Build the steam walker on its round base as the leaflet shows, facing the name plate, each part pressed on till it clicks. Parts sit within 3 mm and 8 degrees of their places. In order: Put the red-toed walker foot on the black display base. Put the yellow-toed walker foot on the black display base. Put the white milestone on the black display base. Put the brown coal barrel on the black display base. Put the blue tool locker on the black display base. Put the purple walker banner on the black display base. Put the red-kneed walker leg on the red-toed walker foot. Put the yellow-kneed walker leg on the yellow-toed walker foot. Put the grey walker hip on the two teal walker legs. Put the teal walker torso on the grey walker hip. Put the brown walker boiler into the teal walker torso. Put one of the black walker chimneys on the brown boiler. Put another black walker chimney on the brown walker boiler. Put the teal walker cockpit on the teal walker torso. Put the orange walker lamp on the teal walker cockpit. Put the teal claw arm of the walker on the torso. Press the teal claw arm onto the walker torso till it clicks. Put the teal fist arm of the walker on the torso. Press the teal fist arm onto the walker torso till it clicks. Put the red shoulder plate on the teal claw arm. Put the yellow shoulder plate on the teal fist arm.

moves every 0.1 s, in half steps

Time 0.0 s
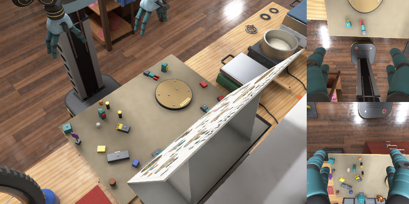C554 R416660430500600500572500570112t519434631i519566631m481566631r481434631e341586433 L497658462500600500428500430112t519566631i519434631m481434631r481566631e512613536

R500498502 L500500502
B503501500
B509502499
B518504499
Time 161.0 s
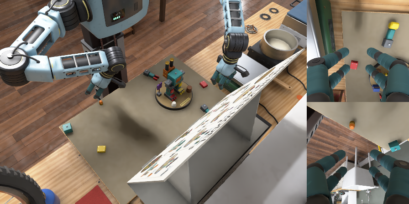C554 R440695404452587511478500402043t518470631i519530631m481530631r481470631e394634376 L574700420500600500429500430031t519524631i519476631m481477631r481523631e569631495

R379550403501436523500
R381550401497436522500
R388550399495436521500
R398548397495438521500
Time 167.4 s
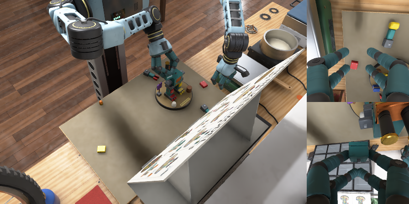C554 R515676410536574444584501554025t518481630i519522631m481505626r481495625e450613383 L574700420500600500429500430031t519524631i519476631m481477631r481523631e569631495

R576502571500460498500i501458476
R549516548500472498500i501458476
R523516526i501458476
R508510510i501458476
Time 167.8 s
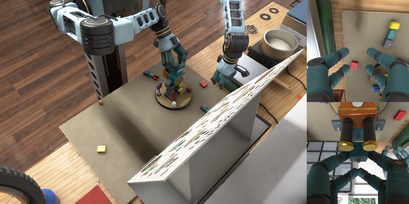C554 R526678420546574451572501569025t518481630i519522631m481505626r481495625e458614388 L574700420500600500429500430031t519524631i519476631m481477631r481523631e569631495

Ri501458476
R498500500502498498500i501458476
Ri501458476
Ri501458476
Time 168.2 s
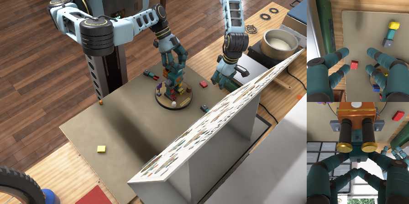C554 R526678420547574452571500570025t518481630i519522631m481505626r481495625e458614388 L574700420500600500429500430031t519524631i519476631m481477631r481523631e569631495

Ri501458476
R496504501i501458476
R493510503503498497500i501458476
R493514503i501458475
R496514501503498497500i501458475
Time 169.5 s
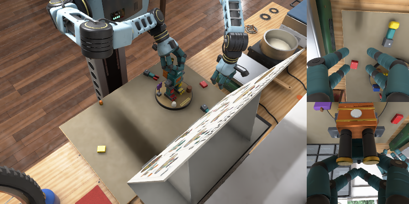C554 R525682421549574454571497571025t517481630i519522631m481505626r481495625e457616387 L574700420500600500429500430031t519524631i519476631m481477631r481523631e569631495

R498530500
R498532498
hold
hold
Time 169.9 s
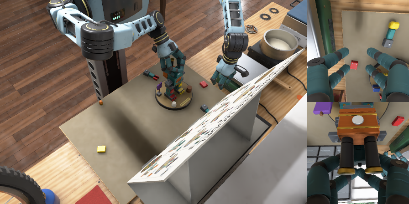C554 R525685420549574454570497571025t517481630i519522631m481505626r481495625e458617387 L574700420500600500429500430031t519524631i519476631m481477631r481523631e569631495

R500510502
R502502502
R502496500
R500492500
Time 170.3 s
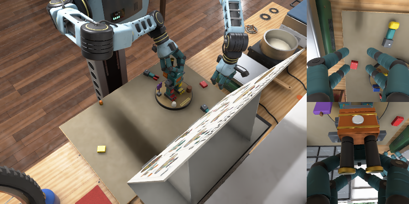C554 R525684421549574455570497571025t518481630i519522631m481505626r481495625e457617387 L574700420500600500429500430031t519524631i519476631m481477631r481523631e569631495

R500490500
hold
hold
R498492502
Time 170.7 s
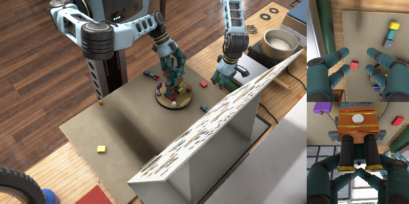C554 R525684420549574454570497571025t518481630i519522631m481505626r481495625e457617387 L574700420500600500429500430031t519524631i519476631m481477631r481523631e569631496

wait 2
Rt500515495i500477492m500489494r500511495
R498490502t499500500i500499500m500499500r500499500
Rt500498500i500502500m500502500r500498500
R498490500t500496500i500504500m500504500r500496500
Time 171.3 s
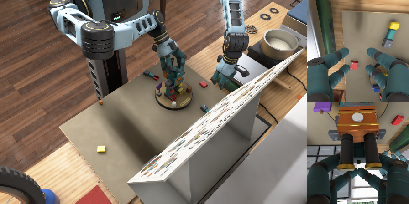C554 R525683420549574454570497571029t518478631i519524631m481506626r481492626e457616387 L574700420500600500429500430031t519524631i519476631m481477631r481523631e569631496

R498492500t500492499i500508499m500514502r500488502
Rt500492500m500517504r500485504
R498496502t500496500i500502500m500516504r500485504
R498494502m500511503r500489503
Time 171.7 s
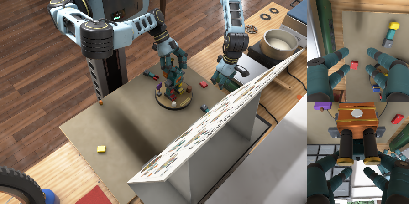C554 R526682420549574454570497571043t518471631i519530631m481519629r481481629e457616387 L574700420500600500429500430031t519524631i519476631m481477631r481523631e569631495

R498480502t500501500m500507501
R494464499500502500500m500504501r500496501e489490495
R477446483500514500500e477482491
R457440464502528502500
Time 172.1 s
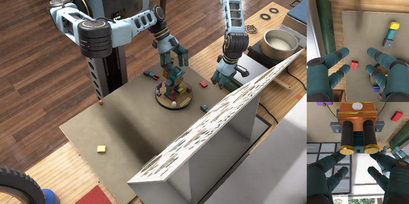C554 R525677420548574453572497570041t518471631i519529631m481528631r481473631e456614386 L574700420500600500429500430031t519524631i519476631m481477631r481523631e569631495

R425462440503550503500m500501500r500499500
R400494424503566503500
R383522418503576503500r500499500
R374538422503580505500e458502478
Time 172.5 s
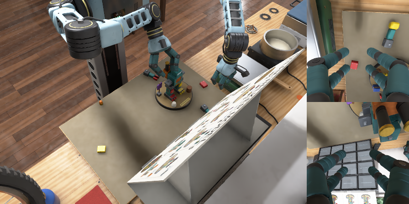C554 R511674409531576443590497544041t518471631i519529631m481528631r481472631e448613382 L574700420500600500429500430031t519524631i519476631m481477631r481523631e569631495

R371544434505580505500e458488484
R369546446505582503500e459484489
R370546456505582503500e460494487
R372546467506582501500e459494489
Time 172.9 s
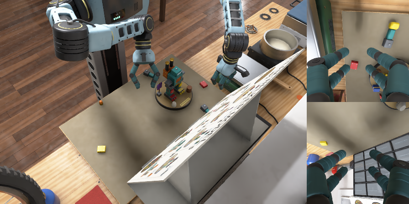C554 R489682398502578438600497501041t518471631i519529631m481529631r481472631e441611379 L574700420500600500429500430031t519524631i519476631m481477631r481523631e569631495

R376546476506582501500e458502484
R378546485506582499500e455512484
R386546495506582499500e453528479
R393548502506582499500
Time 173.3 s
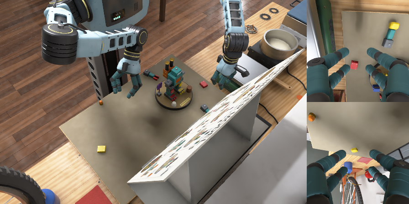C554 R472688395479580444592497462041t518471631i519529631m481529631r481472631e433613377 L574700420500600500429500430031t519524631i519476631m481477631r481523631e569631495

R401548510506582499500
R408548516506582499500
R415546524505582497500
R420546527505580497500
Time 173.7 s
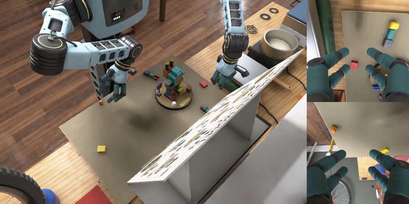C554 R453697397456583465561499421041t518471631i519529631m481529631r481472631e424619373 L574700420500600500429500430031t519524631i519476631m481477631r481523631e569631495

R429546531503580495500
R439546533503580495500
R451546534503580495500
R462546532501578494500
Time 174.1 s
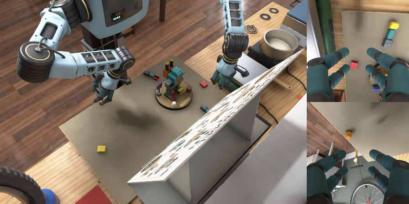C554 R443705403448585489519499402041t518471631i519529631m481529631r481472631e413626372 L574700420500600500429500430031t519524631i519476631m481477631r481523631e569631495

R471544530501576494500
R480542526501570494500e441538507
R487538520501552496500e455536506 Le499502496
R493534513501534496500e472530506
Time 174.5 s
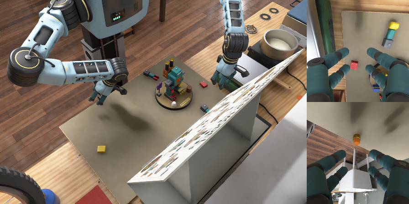C554 R439713408450586511479500402041t518471631i519529631m481529631r481472631e404632373 L574700420500600500429500430031t519524631i519476631m481477631r481523631e569631495

R496522507e487518503
R499512504e496508501
Re498502500
R500500502498500500500
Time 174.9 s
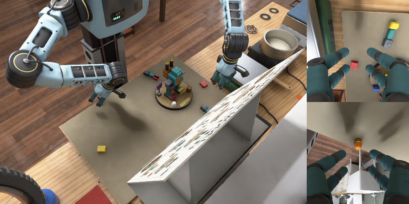C554 R439716409452587514472500404041t518471631i519529631m481529631r481472631e402634374 L574700420500600500429500430031t519524631i519476631m481477631r481523631e569631495

hold
hold
hold
R500506502t500505500i500495500m500495500r500505500
R500514500
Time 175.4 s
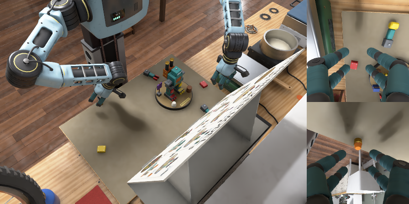C554 R438716409452587514472500404041t518471631i519528631m481529631r481472631e402634374 L574700420500600500429500430031t519524631i519476631m481477631r481523631e569631495

R500520500t500505500i500495500m500495500
R500522502t500503499i500494499m500495499r500505499
R500520502t500510497i500483495m500484495r500516495
R500514502t500504500i500494499m500494499r500506499
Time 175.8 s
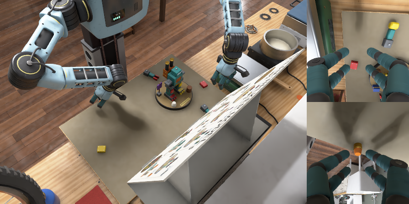C554 R439719408452587514472500404028t518478630i519522631m481522631r481478630e403636373 L574700420500600500429500430031t519524631i519476631m481477631r481523631e569631495

R498508502t500498501i500504501m500503501r500497501
hold
hold
hold
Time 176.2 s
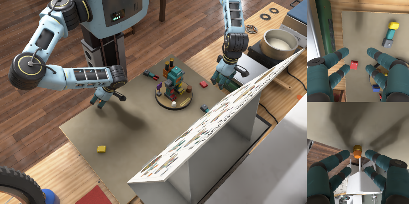C554 R438720408452587514472500404028t518478631i519522631m481521631r481479631e404636373 L574700420500600500429500430031t519524631i519476631m481477631r481523631e569631495

hold
hold
R500500502t500511500i500488500m500489500r500511500
R500502502
Rt500504500i500497500m500497500r500503500
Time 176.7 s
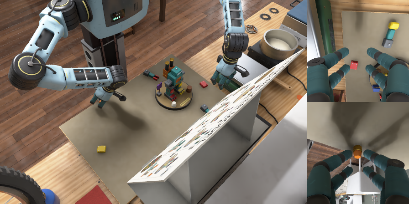C554 R439721408452587514472500404014t518485631i519515631m481516631r481484631e404636373 L574700420500600500429500430031t519524631i519476631m481477631r481523631e569631495

R500502502t500507498i500489496m500488496r500511496
Rt500516493i500475487m500476488r500524488
R500500502t500524486i500464476m500465477r500535477
R500498502t500523486i500464476r500528480
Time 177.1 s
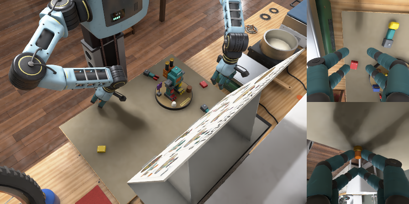C554 R439721408452587514472500404008t518488630i519512630m481505627r481495627e404636373 L574700420500600500429500430031t519524631i519476631m481477631r481523631e569631495

R500494502t500524486i500464475m500472480r500528480
R500480502t500518491i500470482m500479487r500521487
R503464505500502500500t500512495i500477489m500486493r500514493
R528444511500510500500t500509497i500482492m500490496r500509496
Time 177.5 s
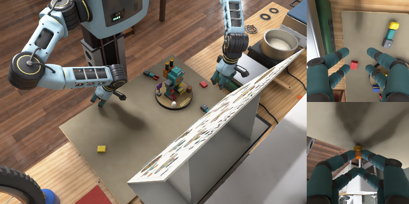C554 R439718408452587514472500404008t518489629i519513630m481505628r481495627e403635373 L574700420500600500429500430031t519524631i519476631m481477631r481523631e569631495

R562430518500518500500t500511496i500479490m500488494r500512494
R593420525500526500500t500514494i500475487m500484491r500516491
R610414529502530500500t500517492i500472485m500481488r500519489
R618412531502534500500t500519490i500469482m500478485r500522486
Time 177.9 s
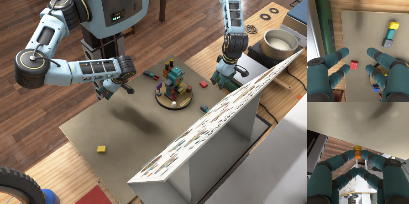C554 R451706412454587519461500408008t518488630i519512630m481505628r481495628e411632372 L574700420500600500429500430031t519524631i519476631m481477631r481523631e569631495

R622410532502534500500t500522489i500467479m500475483r500525483e590464500
R624410532500536500500t500524487i500464476m500473480r500528480
R624412532500536500500
R626412531500536500500
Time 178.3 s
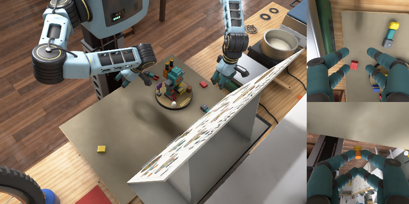C554 R471692416459587527444499417007t518489630i519512630m481505628r481495628e426626373 L574700420500600500429500430031t519524631i519476631m481477631r481523631e569631495

R627412529502534498500t500522488i500465476m500473481r500527481
R629410529502534498500
R629410527502536498500e589468534
R631414528500536498500e591464543
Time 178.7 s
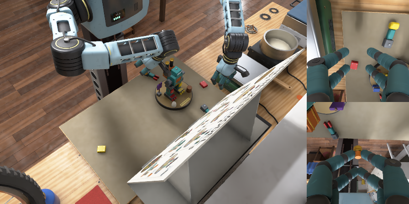C554 R493677421464586536429500430007t518489630i519512630m481505628r481495628e440621377 L574700420500600500429500430031t519524631i519476631m481477631r481523631e569631495

R634424526500536498500
R632456524500536498500
R624492522500534498500
R593522515500526498500
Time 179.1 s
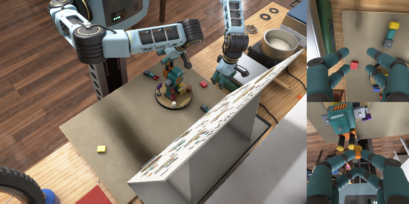C554 R515668424472586542416499445007t518489630i519512630m481505628r481495628e455618385 L574700420500600500429500430031t519524631i519476631m481477631r481523631e569631496

R555534509i500465477m500474482r500526482
R523528505
R506516501
R500506502498502498500t500520490i500468480m500477485r500523485
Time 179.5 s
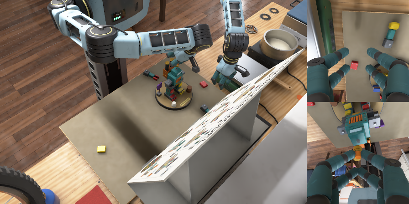C554 R522673426475586544413500451007t518489630i519512630m481505628r481495628e460621388 L574700420500600500429500430031t519524631i519476631m481477631r481523631e569631496

Rt500514494i500476487m500484491r500516491
Rt500509497i500483492m500491496r500508496
R498500500
hold
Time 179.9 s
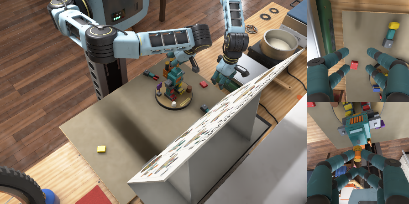C554 R522673426476587543413500451008t518488630i519512630m481506628r481494628e460621388 L574700420500600500429500430031t519524631i519476631m481477631r481523631e569631496

Ri500484493
R494500499
Ri500485493m500492496r500508496
R494500499
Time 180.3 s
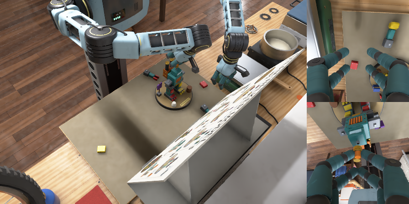C554 R522673425476587543413500451008t518488630i519512631m481506628r481494628e460621388 L574700420500600500429500430031t519524631i519476631m481477631r481523631e569631496

Rt500509496
hold
hold
R498504500497500503500
R500508498497500505500
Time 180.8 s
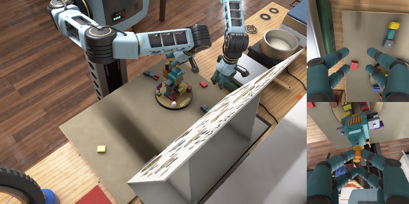C554 R522673425476587543413500451009t518488630i519512631m481506628r481494628e460621388 L574700420500600500429500430031t519524631i519476631m481477631r481523631e569631496

R500510498
R500510500
R498510502
R496510501
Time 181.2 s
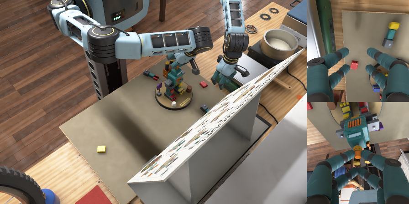C554 R522675425474587542413497451009t518488630i519512631m481506628r481494628e461622389 L574700420500600500429500430031t519524631i519476631m481477631r481523631e569631496

R496512501
R496512499
R498514500
R498516502
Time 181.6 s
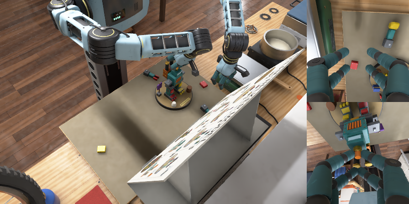C554 R522677425474587542413497451008t518488630i519512631m481506628r481494628e461622388 L574700420500600500429500430031t519524631i519476631m481477631r481523631e569631496

R498520502t500512495i500480490m500488493r500512493
R498522502t501515494i500475487m500483490r500517491
R498522500t501518492i500471484m500479487r500521487
R496524499
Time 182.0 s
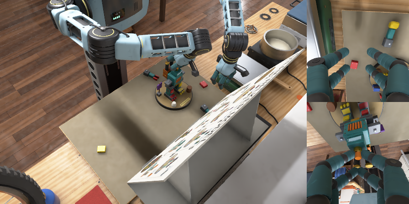C554 R522678425474587542413498451008t518488630i519512630m481505628r481495628e462623389 L574700420500600500429500430031t519524631i519476631m481477631r481523631e569631495

Rt500514494i500477489m500485492r500515492
R496522501t500510497i500483493m500491496r500509496
R496516501t501505499i500489497m500497499r500503499
R496508501t501503500i500492498m500500499r500499500
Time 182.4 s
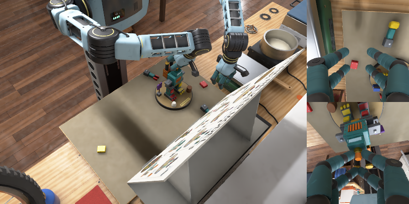C554 R523679425475587541413498451010t518487630i519514630m481506629r481494628e462623389 L574700420500600500429500430031t519524631i519476631m481477631r481523631e569631495

R495498503i500491497m500499499r500501499
R495492503t501506498i500489496m500497498r500503498
Rt501507497i500488495m500495498r500505498
R495494503t500508497i500487495m500494498r500506498
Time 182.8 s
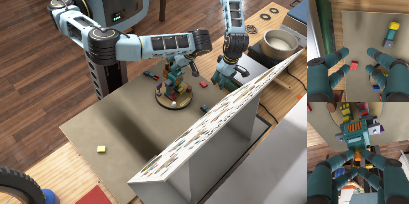C554 R523678425474587542413497451011t518487631i519514631m481507628r481493628e461623388 L574700420500600500429500430031t519524631i519476631m481477631r481523631e569631496

Rt500509496i500486494m500493497r500507497
Rt500509496i500485494m500493497
hold
Rt500506498i500490497m500497499r500502499
Rt500503499i500495498m500499499r500501499 Lt500499500
R495498503t500499500i500501500m500500499r500501500
R495496503t500498500i500502500m500502500r500498500
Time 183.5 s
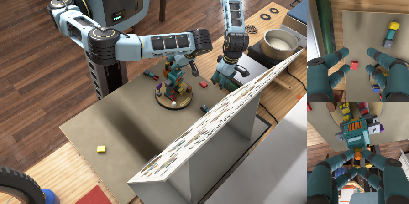C554 R522677425474587542413497451012t519486630i519514631m481507628r481493628e461623388 L574700420500600500429500430030t519523631i519476631m481477631r481523631e569631496

Rt500496500i500504500m500504500r500496500
R496496501t500493500i500507500m500509501r500491501
R498496500i500506500m500510502r500490502
R498496500t500497501m500509502r500491502 L493496503500504500500
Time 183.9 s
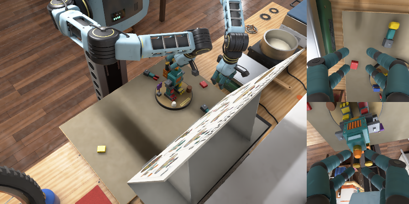C554 R522677425474587542413497451025t519479630i519520631m481516630r481485630e461623388 L574700420500600500429500430030t519523631i519476631m481477631r481523631e569631496

R498496500m500506502r500494502 L487492505500512500500
R496486501m500504501r500496501 L473482510500528500500
R496470501 L457470517500548500500
R485458493498502500500 L444460522500566500500
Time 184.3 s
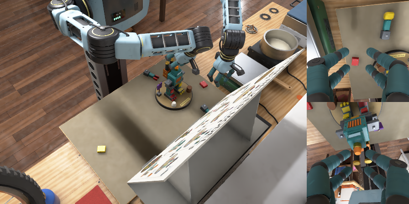C554 R522675425474587542413497451026t519479631i519521631m481520631r481480631e461622388 L571698421500600500420500440030t519523631i519476631m481477631r481523631e569630497

R467450474495506497500r500499500 L433454526500578500500
R443468452489510493500e435470461 L428452527500584500500
R423500431485514493500e407476448 L426450528500586500500
R408534418483518492500e392490445 L424448528500586500500
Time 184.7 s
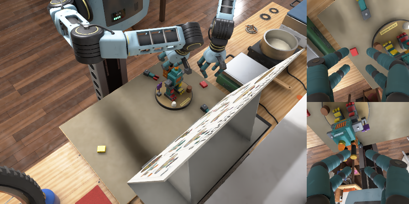C554 R514670417479590538410498457026t519479631i519521631m481520631r481479631e452617383 L559689426500600499401500487030t519523631i519476631m481477631r481523631e571626501

R401556410481518492500e383504447 L424450528502588500500e500474510
R400568408481518492500e379514454 L424450528502588500500
R398572407481518492500e379516464 L426450528502588500500
R398574407481518494500 L427450531502588500500
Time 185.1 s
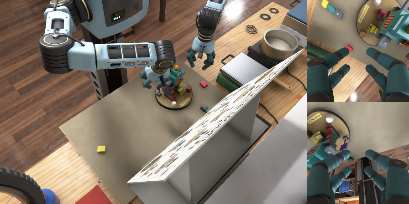C554 R498682401488595530406499467026t519479631i519521631m481520631r481479631e432618375 L546681431500600499407501537030t519523631i519476631m481477631r481523631e571622504

R396572407479518493500 L427450531502588500500
R394572406479518493500 L427448531502586500500
R392572406479518493500 L425450530502586500500
R391574403479518495500 L426452528502588500500
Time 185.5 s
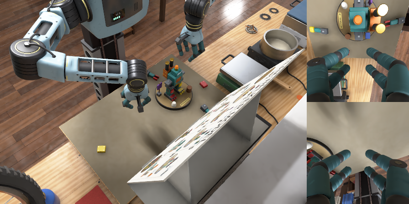C554 R481694385495598521403500478026t519479631i519521631m481521631r481479631e411623373 L535673435501600499435501576030t519523631i519476631m481477631r481523631e570619504

R391574403478518497500 L426456528502588500500
R389574401478520497500 L425468530502590500500e491482484
R387574401478520497500 L425480532502590500500
R387572403478518497500 L423492532502592500500
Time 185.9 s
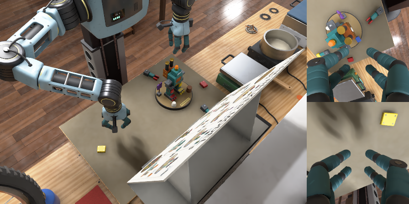C554 R463706368499600510401500489026t519479631i519521631m481521631r481479631e393629376 L522668440501600499481501598030t519523631i519476631m481477631r481523631e569616501

R388570405478518499500 L423498532502592500500
R407564421482514500500 L430522529502584502500
R441560452 L443560524502570502500
R474546480 L457600519500554502500
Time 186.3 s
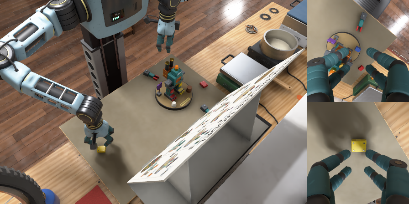C554 R449717356501600502400501496026t519479631i519521631m481521631r481479631e382633381 L511673444501600500527500596030t519523631i519476631m481477631r481523631e567618496

L470628516500540502500e499554475
R500510500 L474644515500532502500
L477650513500528500500
R500498502498500500500 L477648513500526500500
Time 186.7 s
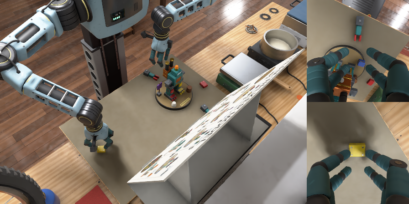C554 R448720356500600501400500496026t519479631i519521631m481521631r481479631e383634381 L507697446500600501545499589030t519523631i519476631m481477631r481523631e567628492

R500498502 L479644512498522500500
L486624509498516502500
L492594506
L499560506
